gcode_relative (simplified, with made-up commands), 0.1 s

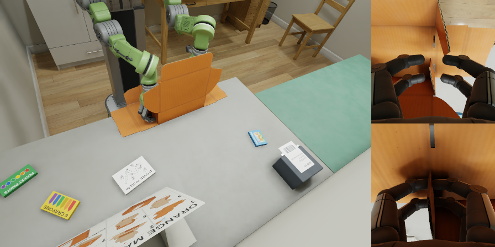R 633 -127 854, 22 0 -98, 0 100 0, 0, tips 18 -10 129, 18 6 126, -18 7 129, -18 -8 127. L 569 105 935, 0 0 -100, 0 100 0, 26, tips 19 21 131, 18 -21 130, -18 -21 131, -18 21 130. Base. Camera 1149 -364 1554, -48 39 -78, 51 86 11

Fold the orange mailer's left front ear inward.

T2 G91 G1 X-2.2 Y12.0 Z0.3 A0.0 B0.0 C0.5 S26.6
